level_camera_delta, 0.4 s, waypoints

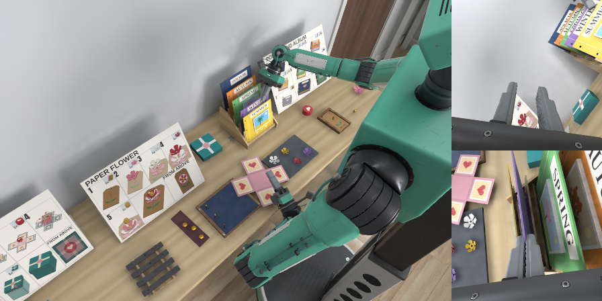R 182 1087 1085, -34 81 -47, -67 14 73, 1. L 185 1094 686, -49 -39 78, 3 89 46, 26. Base. Camera 2068, 1 81 59, 100 -1 0

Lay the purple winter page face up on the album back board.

R482346505497502497499 L502504501497501506500 B500500500
